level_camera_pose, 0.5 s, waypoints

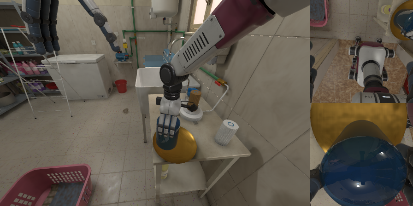R 61 347 325, 0 100 0, -29 0 -96, 96, tips 0 -56 145, 23 53 147, 0 58 146, -23 53 147. L -170 28 272, 0 100 0, 100 0 9, 126, tips 0 76 145, 23 -74 147, 0 -74 147, -23 -74 147. Camera 1276, 0 58 81, 100 0 0
R515587331500600500471500404096t500500500i500500500m500500500r500500500 L458507318500600500600500509126t500500500i500500500m500500500r500500500

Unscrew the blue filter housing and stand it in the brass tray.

R515587331500600500471500404102t500496500i500503500m500503500r500503500
